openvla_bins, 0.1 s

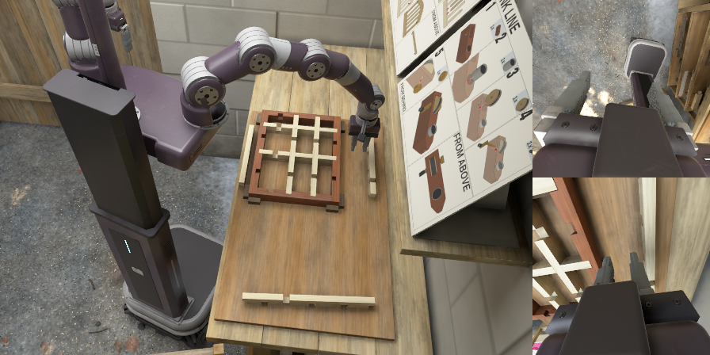R 315 -105 1628, -3 62 78, 99 10 -5, 28. L -513 -459 1635, -2 62 78, 90 35 -25, 94. Base. Camera 1302, 2 -62 -78

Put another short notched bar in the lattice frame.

139 134 130 128 128 128 77 128 128 128 128 128 128 255 128 128 128
